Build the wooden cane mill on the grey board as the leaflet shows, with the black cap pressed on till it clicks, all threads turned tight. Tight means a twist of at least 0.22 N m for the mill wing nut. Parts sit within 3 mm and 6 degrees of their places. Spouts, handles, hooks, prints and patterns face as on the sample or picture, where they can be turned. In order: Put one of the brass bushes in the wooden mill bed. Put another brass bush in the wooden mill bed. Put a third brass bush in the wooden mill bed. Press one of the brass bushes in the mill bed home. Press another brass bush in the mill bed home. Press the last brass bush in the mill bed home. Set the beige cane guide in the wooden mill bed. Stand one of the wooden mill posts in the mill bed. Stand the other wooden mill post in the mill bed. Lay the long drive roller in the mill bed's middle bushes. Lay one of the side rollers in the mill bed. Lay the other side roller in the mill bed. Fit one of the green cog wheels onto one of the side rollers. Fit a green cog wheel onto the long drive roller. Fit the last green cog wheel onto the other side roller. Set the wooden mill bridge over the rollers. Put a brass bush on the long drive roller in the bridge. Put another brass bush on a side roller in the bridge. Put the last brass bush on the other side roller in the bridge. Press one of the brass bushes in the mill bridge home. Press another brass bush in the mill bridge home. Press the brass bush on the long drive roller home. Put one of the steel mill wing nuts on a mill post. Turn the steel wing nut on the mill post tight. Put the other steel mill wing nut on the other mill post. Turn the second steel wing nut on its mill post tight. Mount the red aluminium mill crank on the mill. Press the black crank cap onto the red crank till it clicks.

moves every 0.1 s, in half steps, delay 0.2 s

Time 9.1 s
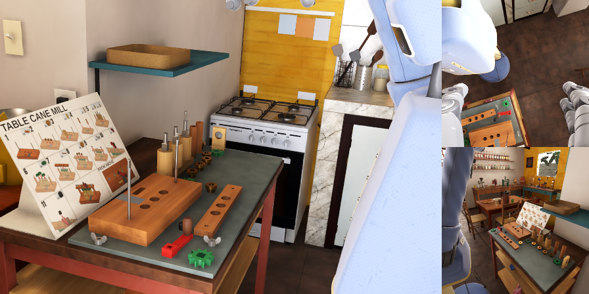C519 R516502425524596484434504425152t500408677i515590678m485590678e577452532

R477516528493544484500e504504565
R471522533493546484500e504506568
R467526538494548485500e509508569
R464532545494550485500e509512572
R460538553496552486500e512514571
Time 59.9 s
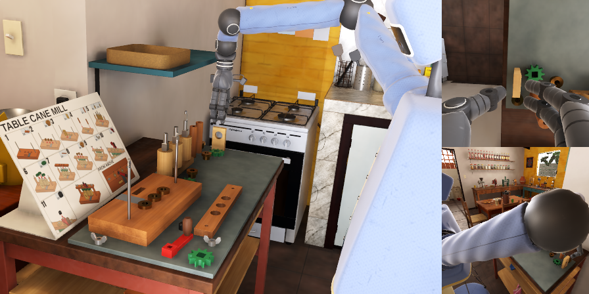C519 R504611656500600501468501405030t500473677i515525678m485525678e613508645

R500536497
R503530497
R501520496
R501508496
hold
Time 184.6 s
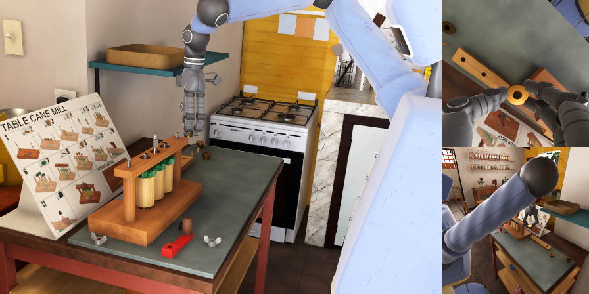C519 R479595569498600498531498405022t500478676i515522677m485523678e579492620

R462446410498492499500e458466430
R459458408498492499500
R459468405500492497500
R459476398500492497500
R459482398500494500500e444496426
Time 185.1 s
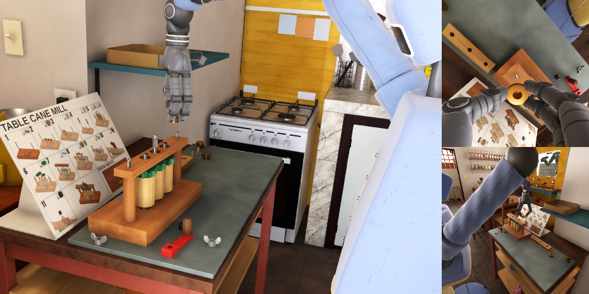C519 R469580546500600497539497408022t500478676i515522677m485523678e570479599

R462488400500494500500e448498427
R470498419498494499500e453504444
R478512444498496499500
R488512470
R496504489
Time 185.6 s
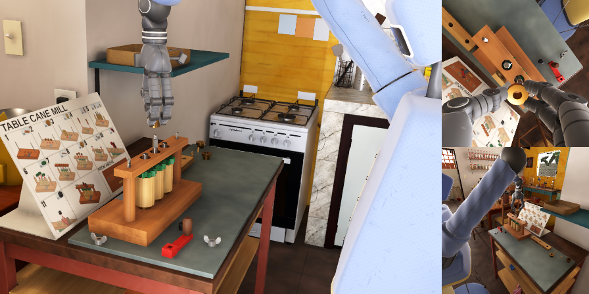C519 R459578521503600497544496410022t500478676i515522677m485523678e556477579

hold
hold
R511502499502498501500
R520508501503498503500
R517508501
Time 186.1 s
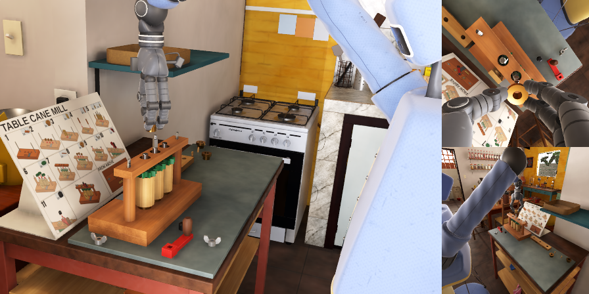C519 R458580519502600497545496411022t500478676i515522677m485523678e553479578

R507508501
R501508498
R500508497
R501508496
R503510497
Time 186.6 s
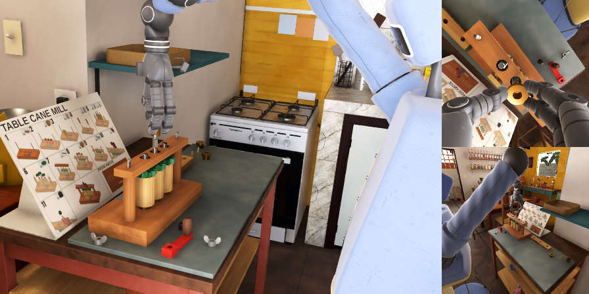C519 R461582520501600498545497411022t500478676i515522677m485523678e554479581

R501512498
R500512497
R500512497
R501514496
R503516497
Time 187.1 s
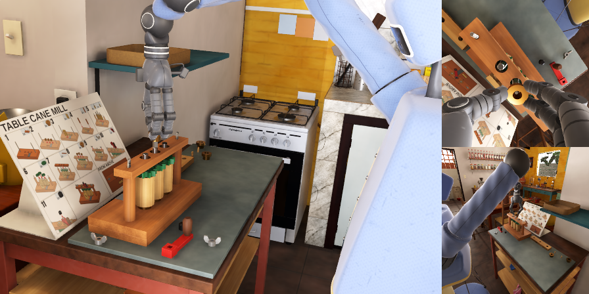C519 R461586520501600498545497411022t500478676i515522677m485523678e553481582

R503516497
R501516498
R500516497
R501512496
R501506496
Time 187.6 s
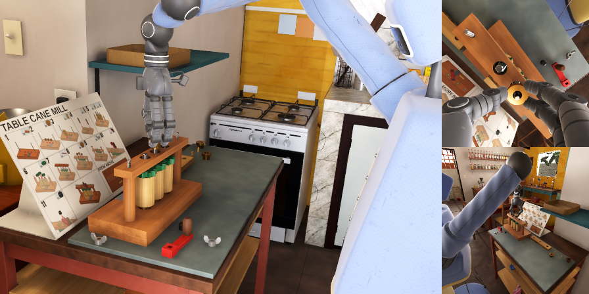C519 R461591520501600498545497411022t500478676i515522677m485523678e551484584

R503502497
R501502498
R500506497
R500508497e497504500
R501508496
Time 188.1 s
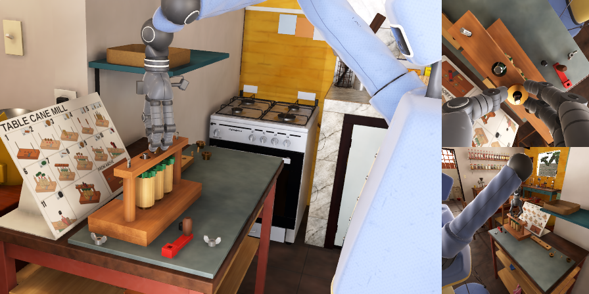C519 R461594520501600498545497411022t500478676i515522677m485523678e550485585

R501508496
R501508496
hold
hold
R500498497
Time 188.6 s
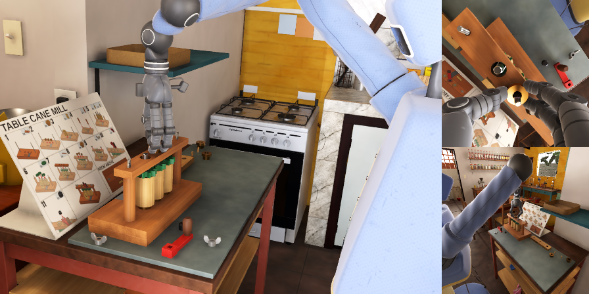C519 R461595520501600498545497411022t500478676i515522677m485523678e550485584

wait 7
Rt500522490i500484494
Rt500511496i500492498m500490497
Rt500499500i500500501m500500501
Rt500499500i500501500m500502500
Rt500498500i500503500m500503500
Rt500497499i500504499m500504499
Rt500491500i500509500m500508500
